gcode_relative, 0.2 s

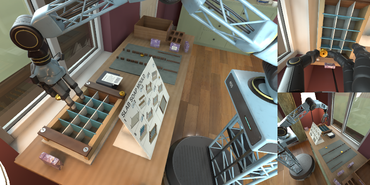R 921 84 219, 0 -1 -100, -98 20 0, 24, tips 0 -25 175, 30 97 176, 0 22 178, -30 95 176. Base. Camera 549 500 726, 4 -70 -72, -99 -12 6

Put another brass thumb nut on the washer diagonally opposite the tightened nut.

G91 G1 X20.3 Y42.5 Z3.8 A0.2 B-0.3 C7.0 S9.2
